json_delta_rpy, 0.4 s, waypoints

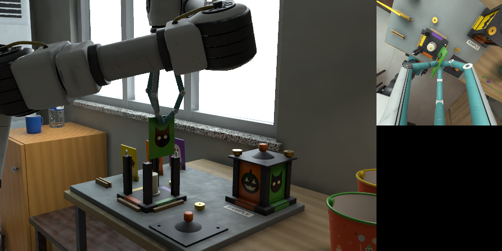R 425 -182 1052, 1 1 -100, -5 -100 -1, 0, tips 0 -8 199, 5 4 198, -3 4 199. Base. Camera -244 -946 1224, 70 70 -18, 71 -71 1

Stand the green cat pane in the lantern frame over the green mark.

{"arm": {"position": {"x": -0.5, "y": 0.0, "z": -9.3}, "rotation": {"roll": 0.2, "pitch": 0.0, "yaw": 0.2}, "grip": 0.06, "thumb": {"thumb_x": 0.0, "thumb_y": 15.5, "thumb_z": -5.5}, "index": {"index_x": -14.8, "index_y": -9.7, "index_z": -7.0}, "middle": {"middle_x": 16.0, "middle_y": -11.9, "middle_z": -8.0}}}
